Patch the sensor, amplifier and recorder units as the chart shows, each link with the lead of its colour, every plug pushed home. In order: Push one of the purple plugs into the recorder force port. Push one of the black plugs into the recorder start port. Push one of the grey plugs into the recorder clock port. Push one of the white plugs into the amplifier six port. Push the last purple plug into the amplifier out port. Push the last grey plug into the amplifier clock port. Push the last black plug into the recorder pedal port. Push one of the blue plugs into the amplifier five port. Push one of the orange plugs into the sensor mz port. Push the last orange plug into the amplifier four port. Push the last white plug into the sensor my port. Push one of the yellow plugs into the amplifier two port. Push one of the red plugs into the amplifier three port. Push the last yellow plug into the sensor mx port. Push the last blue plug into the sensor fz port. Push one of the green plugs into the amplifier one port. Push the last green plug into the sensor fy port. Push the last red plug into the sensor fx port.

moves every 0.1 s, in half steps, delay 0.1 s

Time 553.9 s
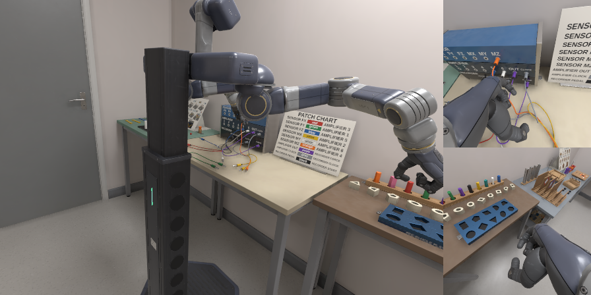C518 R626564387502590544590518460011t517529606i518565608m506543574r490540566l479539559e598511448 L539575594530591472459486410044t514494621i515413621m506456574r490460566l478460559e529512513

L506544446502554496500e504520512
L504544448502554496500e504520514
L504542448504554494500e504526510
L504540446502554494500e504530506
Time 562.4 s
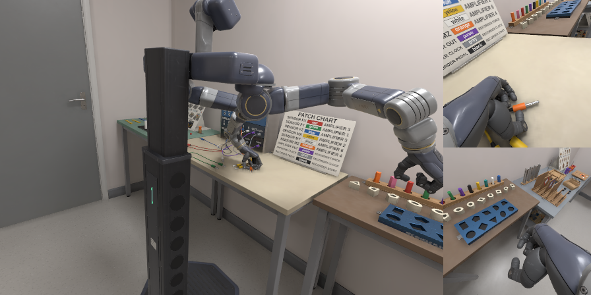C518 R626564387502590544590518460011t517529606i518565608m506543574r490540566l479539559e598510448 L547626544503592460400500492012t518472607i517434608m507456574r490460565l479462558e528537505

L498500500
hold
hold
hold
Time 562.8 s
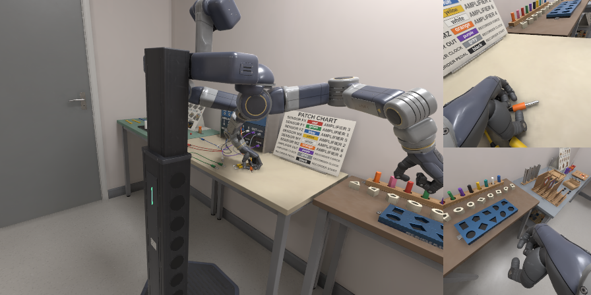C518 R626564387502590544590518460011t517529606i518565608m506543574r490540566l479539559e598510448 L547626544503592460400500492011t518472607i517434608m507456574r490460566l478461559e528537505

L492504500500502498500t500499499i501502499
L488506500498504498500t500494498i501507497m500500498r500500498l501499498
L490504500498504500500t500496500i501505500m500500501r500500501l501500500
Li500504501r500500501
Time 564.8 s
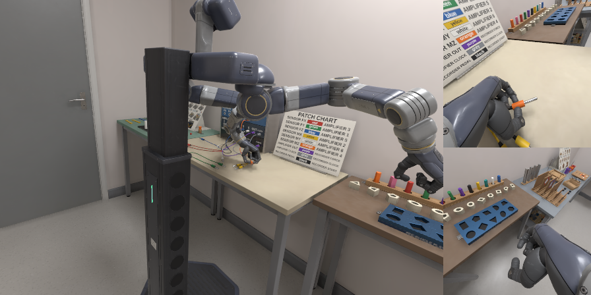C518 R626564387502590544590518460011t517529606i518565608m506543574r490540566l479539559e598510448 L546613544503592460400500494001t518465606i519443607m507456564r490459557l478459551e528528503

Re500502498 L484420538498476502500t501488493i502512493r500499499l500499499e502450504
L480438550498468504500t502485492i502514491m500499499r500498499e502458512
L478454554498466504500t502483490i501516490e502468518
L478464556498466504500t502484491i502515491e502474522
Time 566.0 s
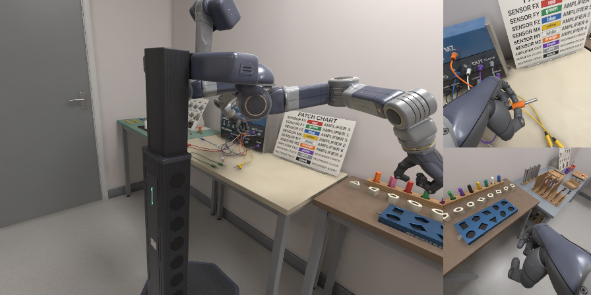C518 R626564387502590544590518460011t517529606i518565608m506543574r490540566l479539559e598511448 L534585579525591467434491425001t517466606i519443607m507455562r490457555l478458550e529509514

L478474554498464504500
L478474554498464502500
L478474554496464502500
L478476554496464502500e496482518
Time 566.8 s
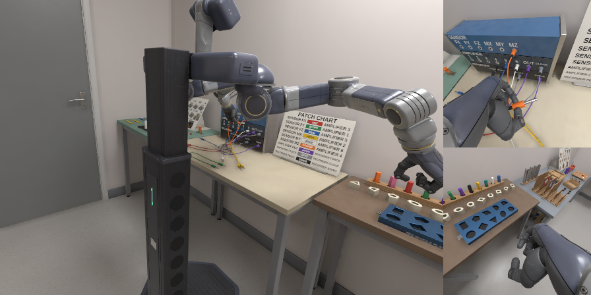C518 R626564387502590544590518460011t517529606i518565608m506543574r490540566l479539559e598510448 L526575603538590479484484403001t517466606i519443607m507455562r490457555l478458550e528504521

L478496554496464502500e500502522
L478500554496464500500e498502528
L478506554496464498500
L478512552496464500500
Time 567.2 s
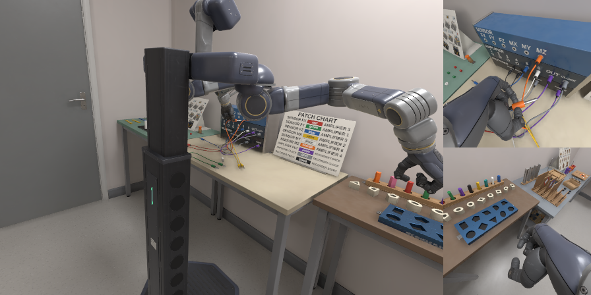C518 R626564387502590544590518460011t517529606i518565608m506543574r490540566l479539559e598511448 L522576616543590487511481403001t517466606i519443607m507455562r490457555l478458550e528505527

L478514552496464500500
L478518554498462498500
L478524554498462498500e498524534
L478530554496464498500
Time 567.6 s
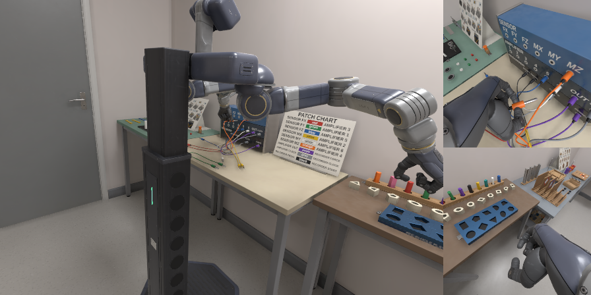C518 R626564387502590544590518460011t517529606i518565608m506543574r490540566l479539559e598511448 L518580628545589497538478410001t518466606i519443607m507455562r490457555l478458550e528510534

L482532556496464498500
L486538558498464498500
L494544562498466498500
L512554558498476498500t502489495i502510495r500500501
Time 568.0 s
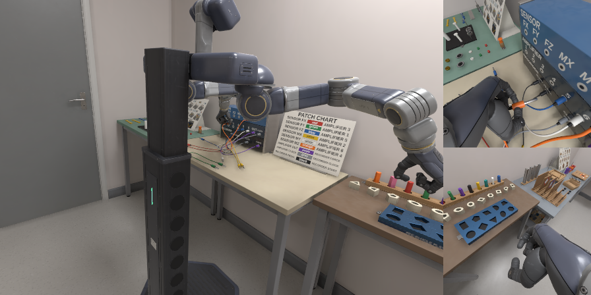C518 R626564387502590544590518460011t517529606i518565608m506543574r490540566l479539559e598511448 L515589642546588507560475424001t518466606i519443607m507455562r490457555l478458550e526520544

L532558552500488500500e486550538
L538542542t502487493i502512493
L532520530t502485491i502514491
L516506516t502483490i502516490
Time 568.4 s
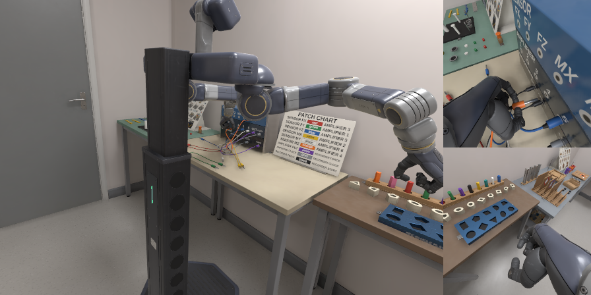C518 R626564387502590544590518460011t517529606i518565608m506543574r490540566l479539559e598511448 L523598652545589509564475428001t518466606i520443608m507455562r490457556l478458550e523529551

L502500504500500498500t502487493i501512493r500500499
Lt501491495i501509495
hold
L498498500t502490495
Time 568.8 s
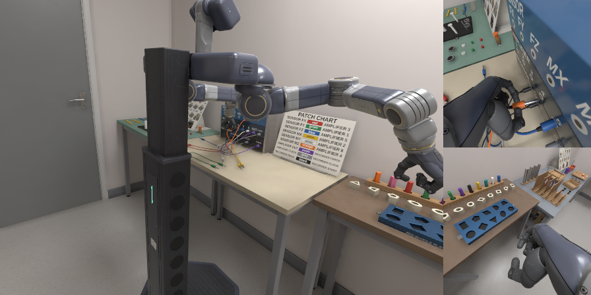C518 R626564387502590544590518460011t517529606i518565608m506543574r490540566l479539559e598511447 L524598652546588509564474428001t518466606i518443607m507455562r490457556l478458550e523529551

hold
hold
L500498504
L502496508
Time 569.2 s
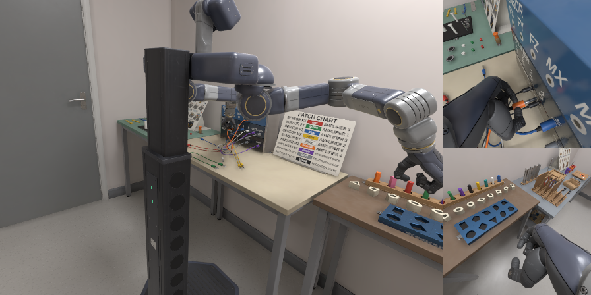C518 R626564387502590544590518460011t517529606i518565608m506543574r490540566l479539559e598511448 L524598653546588509564474428002t519466606i518443607m507455562r490457555l478458550e523529552

L504498508
L506498506500498500500
L506498506500496500500
L504500504500496500500
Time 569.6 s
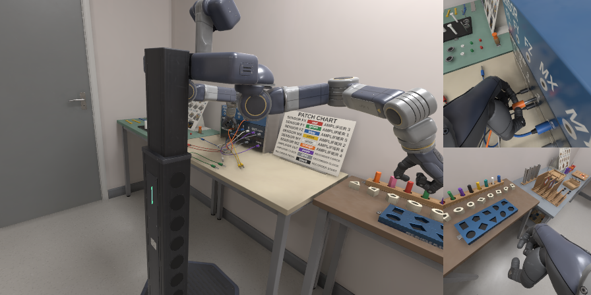C518 R626564387502590544590518460011t517529606i518565608m506543574r490540566l479539559e598511448 L526598654546588510565474429002t519466606i518443607m507455562r490457555l478458550e523530553

L502500504500496500500
L504498504500496500500
L504498506
L504500506
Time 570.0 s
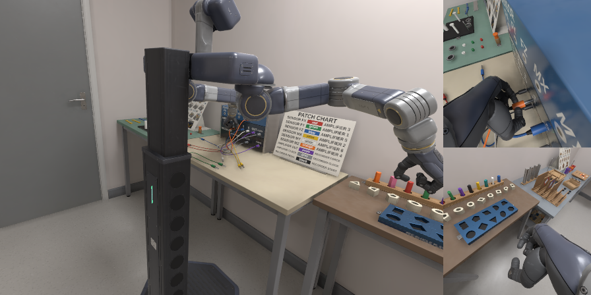C518 R626564387502590544590518460011t517529606i518565608m506543574r490540566l479539559e598511448 L528598655545589511567474430002t518466606i518443607m507455562r490457555l478458550e522531553

L504500506
L506498506t501488494i502511494
L506498506t502486492i503513492
Lt503484491i503515491
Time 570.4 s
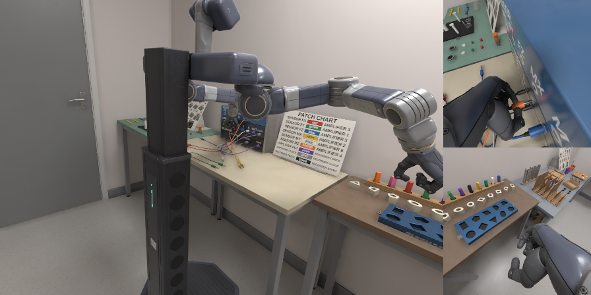C518 R626564387502590544590518461011t517529606i518565608m506543574r490540566l479539559e598511448 L528598656545589511567474431001t517465606i518443607m507455562r490457555l478458550e522532554

Lt504482489i504516489
Lt503480488i504518488
Lt503479487i504519487
L502498502
L504498504
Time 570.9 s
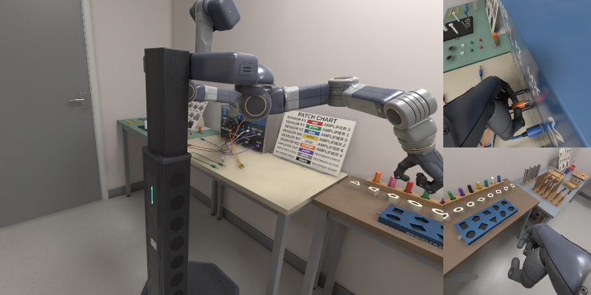C518 R626564387502590544590518460011t517529606i518565608m506543574r490540566l479539559e598511448 L529598656545589511567474430001t518465606i519443607m507455562r490457555l478458550e521532554

L506498506
L508498508
L510498510
L512500512
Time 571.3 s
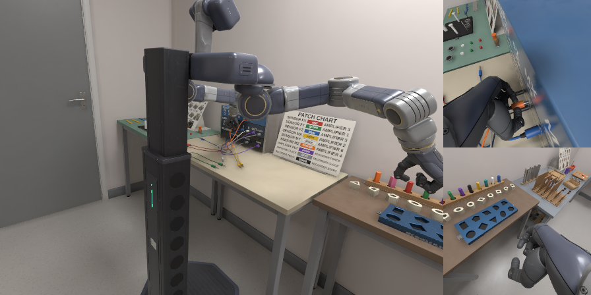C518 R626564387502590544590518461011t517529606i518565608m506543574r490540566l479539559e598511448 L529598657545589511567474431001t517465606i519443607m507455562r490457555l478458550e521532555

L516500514
L518498516
L520498518
L522498520
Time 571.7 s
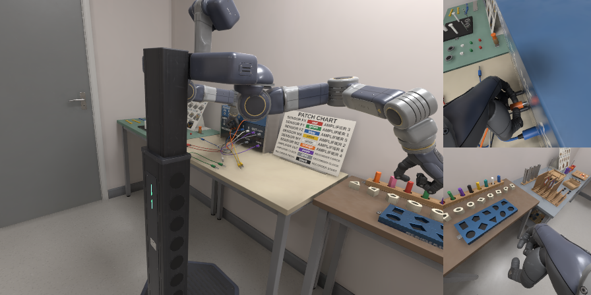C518 R625564387502590544590518461011t517529606i518565608m506543574r490540566l479539559e598511448 L530598658545589511568474431001t514465605i519443607m507455562r490457555l478458550e520533557

L518500516
hold
L510498508
hold
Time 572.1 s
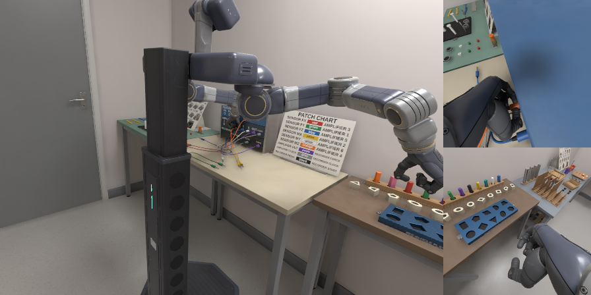C518 R625564387502590544590518460011t517529606i518565608m506543574r490540566l479539559e598511448 L532598660545589511568475431001t514465605i519443607m507455562r490457555l478458550e519534558

Lt506481489i504518487
L506498506t503491496i502510495e498494504
L502498502t500501500i500501500e502490500
L500498500t500502500i500499500
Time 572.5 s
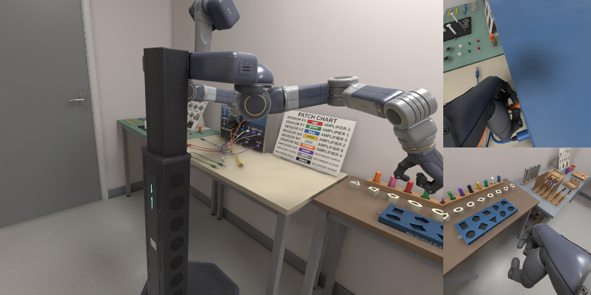C518 R626564387502590544590518460011t517529606i518565608m506543574r490540566l479539559e598510448 L532597660545588511568474431001t514465605i519442608m507455562r490457555l478458550e519533558

L500498498t500503500i499497500
L492484492t500504501i499497500
L482460484t501506501i499494499m500501503r500502502l500501502
L470436468500506500500t502503500i499494499m500502507r500501504l501502505
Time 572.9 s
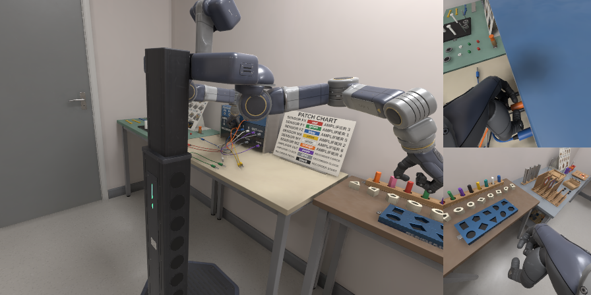C518 R626564387502590544590518460011t517529606i518565608m506543574r490540566l479539559e598511448 L531594658545588511567474430008t514470606i518438608m507455563r490457556l478459551e521530555

Re500500500 L458424452500514502500t503501500i500496500m500502508r500502507l500501504e522438460
L458428442502528502500m500501507l501502504e518428456
L468440438504544502500m500499505r500500504l501501504e510424460
L474450440504552504500t501500500i500501500r500500502l501501504e500428474
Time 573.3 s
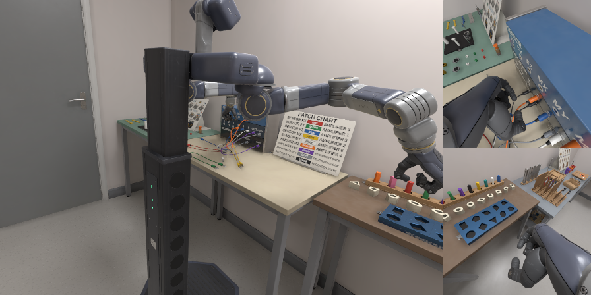C518 R626564387502590544590518460011t517529606i518565608m506543574r490540566l479539559e598511447 L523578646546589504551477417010t516471606i518434608m507457572r490459563l479461556e525514546

L478456444504554504500m500499502r500500502e494434480
L482464444506556502500r500500502e490442486
L482472446506556502500r500500502l500500501e488452492
L484484446506554502500r500501501e488464500
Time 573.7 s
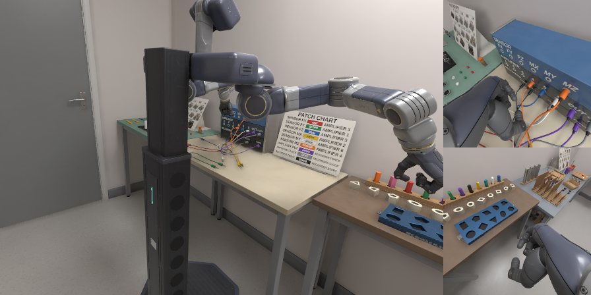C518 R626564387502590544590518460011t517529606i518565608m506543574r490540566l479539559e598511448 L519570633542590489514482403011t517471606i518435608m507456574r490459565l479461559e523501542

L484494446506554500500e492480504
L484504448506554500500e498506510
L484512448506554500500e500516516
L486522448504554498500e496512524
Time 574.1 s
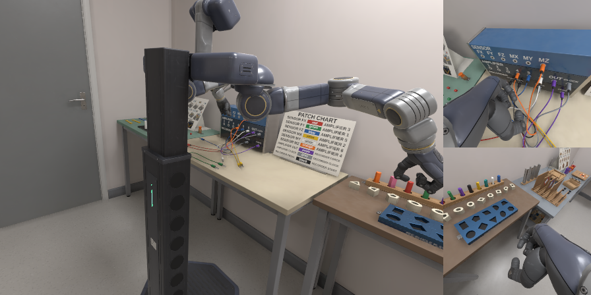C518 R626564387502590544590518460011t517529606i518565608m506543574r490540566l479539559e598511448 L516570620535591478473487405011t517471606i518435608m507456574r490460566l479461560e522500543

L486530448504554496500e492508530
L486534448504554496500e492512530
L484536446504554496500e494518528
L486540446504554496500e494528530
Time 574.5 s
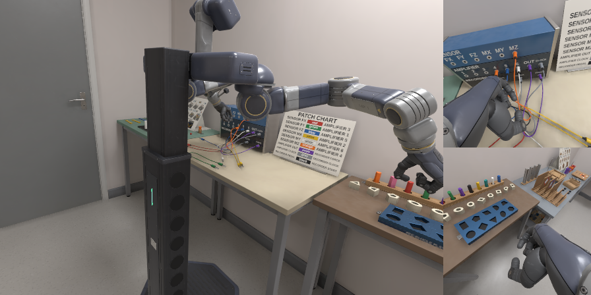C518 R626564387502590544590518460011t517529606i518565608m506543574r490540566l479539559e598511448 L513578608526591468437491423011t517471606i518435608m507456574r490460566l479461560e521502549

L486542446504554496500e496530526
L486544446504554496500e492522528
L486546446502554494500e492526528
L484552444502554494500e496538522
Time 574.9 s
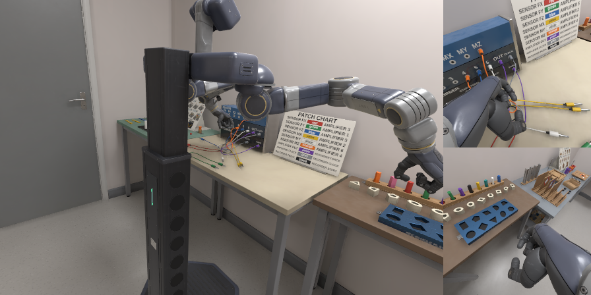C518 R626564387502590544590518461011t517529606i518565608m506543574r490540566l479539559e598510448 L510588595514591462411496455011t517471606i518435608m507456574r490460566l479461560e520508555

L484560442502554494500e500552516
L488570448500546494500e502558512
L490584458500536496500e502562508
L492582470500522498500e500556508
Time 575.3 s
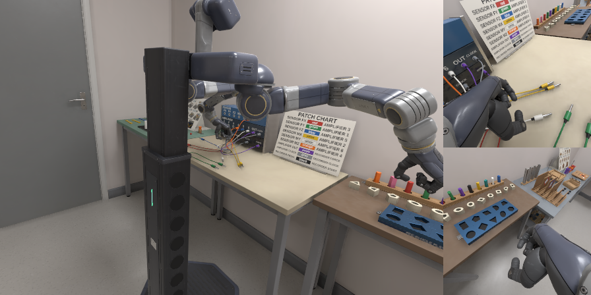C518 R626564387502590544590518460011t517529606i518565608m506543574r490540566l479539559e598511448 L507604584504591459401500489011t517471606i518435608m507456574r490460566l479461560e520520557

L496566484
L498542494
hold
hold
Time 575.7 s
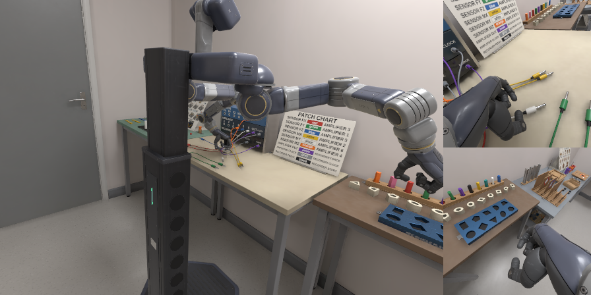C518 R626564387502590544590518460011t517529606i518565608m506543574r490540566l479539559e598511448 L507614582503591459400500493011t517471606i518435608m507456574r490460566l479461560e520527558

L498502498
L498518492
L498536484502502500500
L500546478
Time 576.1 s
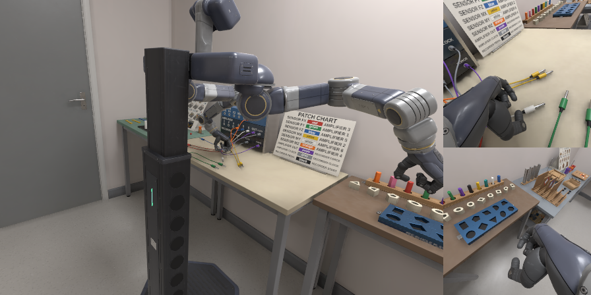C518 R626564387502590544590518460011t517529606i518565608m506543574r490540566l479539559e598511448 L507618580502591460400500493011t517471606i518435608m507456574r490460566l479461560e520530557

L500548476e498524498
L498540482t500497499i500503499l500500499
L498528490t500498500i500502500l500499500
L498514496t501496499i501504499m500500499r500500499l500499499
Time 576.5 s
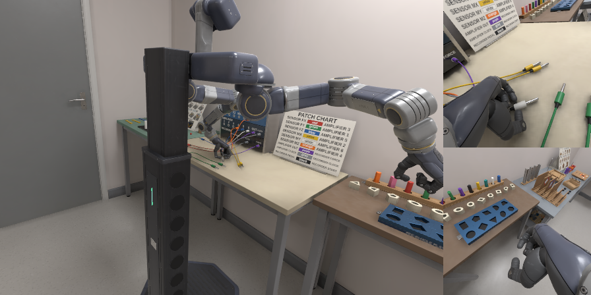C518 R626564387502590544590518460011t517529606i518565608m506543574r490540566l479539559e598510448 L507627576502592460400500493008t517469605i518437607m507456574r490460566l478461559e520535557

Lt500501501i500500501m499500500r500500501l501500501
Lt501493498i501507497m500500499r500500499l501500499
Lt501486494i502514493m500500497r500500497l500500497
Lt503480490i504518489l501500497
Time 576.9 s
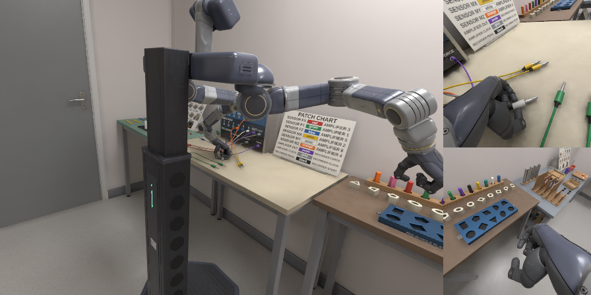C518 R626564387502590544590518460011t517529606i518565608m506543574r490540566l479539559e598511448 L507627576502592460400500493001t518465604i519441605m506456572r490460565l479461558e520535557

Lt502483491i503516491m500500497r500500497l501500497
Lt502482491i504517491m500500497r500500497l501499498
Lt502482490m500500497l500500498
Li504518489m500500497r500500497l500500498
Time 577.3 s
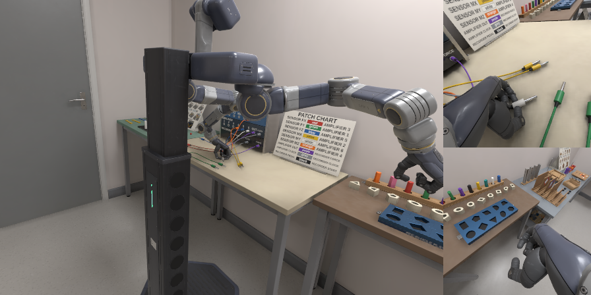C518 R626564387502590544590518460011t517529606i518565608m506543574r490540566l479539559e598511448 L507627576503592460400500493000t518464605i518441606m507456568r490460561l479460555e520535557

Lm500500497l500500498
Lm500500497r500499497l500499498
L498492500
L498472500m500499498l500499498
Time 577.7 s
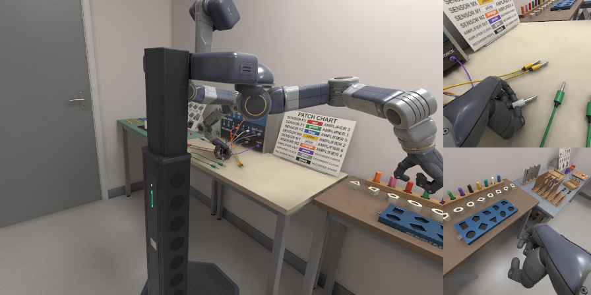C518 R626564387502590544590518460011t517529606i518565608m506543574r490540566l479539559e598511448 L507626576502592460400500493000t518463605i518441607m507456565r490460558l479460552e520535556

L498444500t501484490i503516489m500499498r500499499
L498420500t501489493i503513492m500499498r500499498e512444488
Re500502502 L498406502500496500500t500493496i501509495m500499498l500499499e510434488
L500402508498490502500t500492496i501510495r499499499e510432480
